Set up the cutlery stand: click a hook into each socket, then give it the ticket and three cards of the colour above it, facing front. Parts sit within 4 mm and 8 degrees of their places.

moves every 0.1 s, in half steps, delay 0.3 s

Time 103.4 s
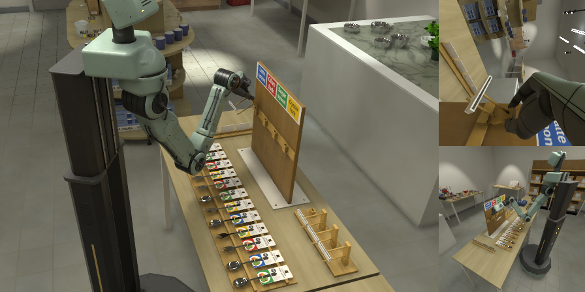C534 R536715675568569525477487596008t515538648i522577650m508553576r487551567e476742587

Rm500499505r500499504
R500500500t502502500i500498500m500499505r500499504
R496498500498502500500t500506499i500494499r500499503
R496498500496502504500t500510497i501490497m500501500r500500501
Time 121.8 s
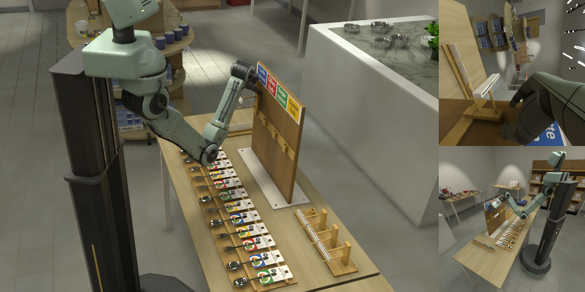C534 R543708677562571534460491591025t520525649i521586651m508553590r486549580e488735592

R518538412
R525548405498502500500t500501500
R527552403
R525550403500502498500
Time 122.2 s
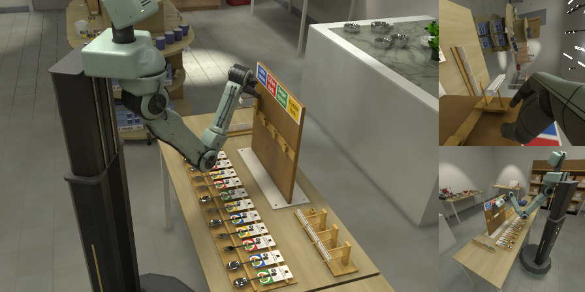C534 R542709664563570534460492591023t519527648i520585651m508552590r486549580e487738587

R525550403498504498500
R527552403
R527552403498504500500
R527552403
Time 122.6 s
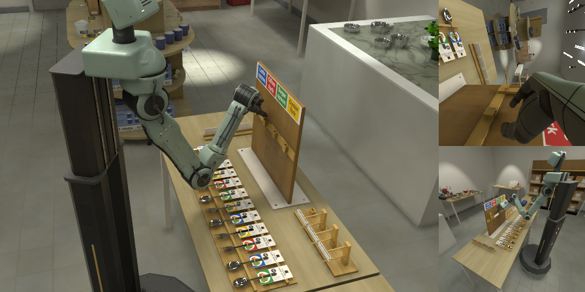C534 R548720643564569533461492592022t519528648i520585651m508552590r486549580e483746571

R527550405498504498500
R527550405
R525552403
R525552403498504498500
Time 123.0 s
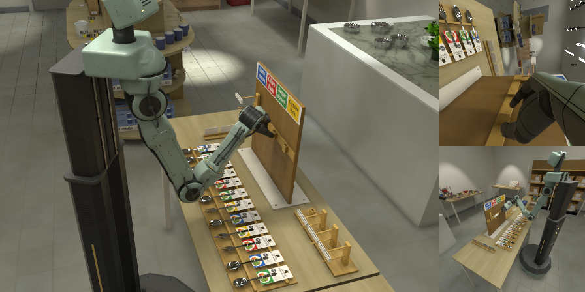C534 R554731621565569531463493593022t519528648i520585651m508552590r486549580e476751558

R529550405
R531550407496504498500
R538546410496504498500
R548544413496504498500
